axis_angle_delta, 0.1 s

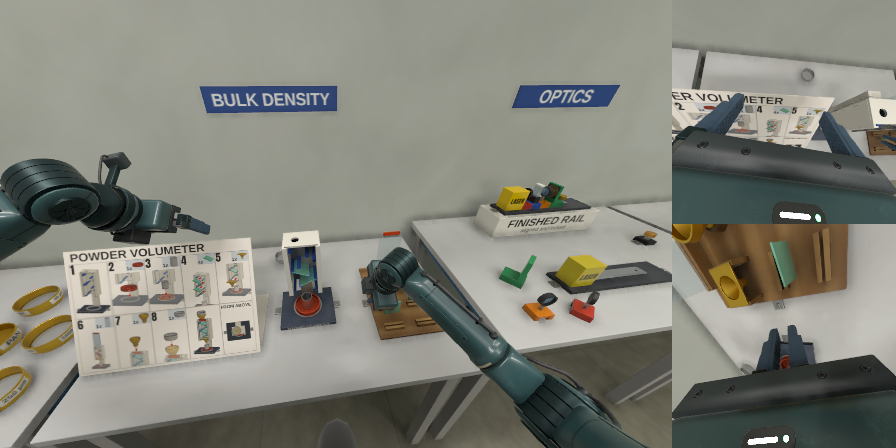R 531 -95 104, 40 13 -91, -91 -7 -41, 12. L 507 336 344, 70 0 -72, -2 -100 -1, 106. Base. Camera 118 0 606, 84 0 -54, 0 -100 0

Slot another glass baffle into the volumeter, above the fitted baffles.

right position: 0.5 -2.6 -0.8; rotation: -0.38 0.90 0.21 9.4
left position: 0.0 0.0 0.0
base: 0.0 0.0 0.0
